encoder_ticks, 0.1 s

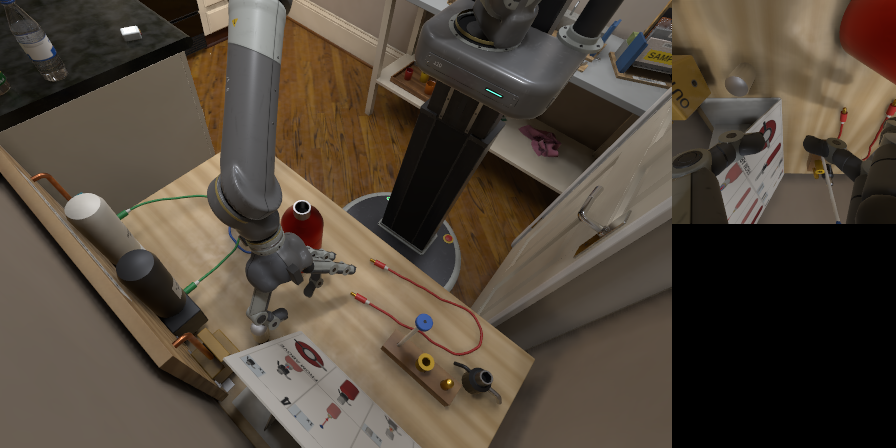R joints 45 78 55 90 142 -50 41, 650 28 122, 4 38 -93, -99 10 0, 46, tips 0 -35 158, 30 125 157, 0 34 160, -30 124 157. Torso joints 948. Camera 816 195 792, -46 -29 -84, -63 77 8
2555,2934,2671,3077,3659,1483,2509,46,0,-35,158,30,125,157,0,34,160,-30,124,157,948

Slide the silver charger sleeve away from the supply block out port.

2536,2969,2657,3033,3644,1493,2495,46,0,-36,158,30,125,157,0,34,160,-30,124,157,948
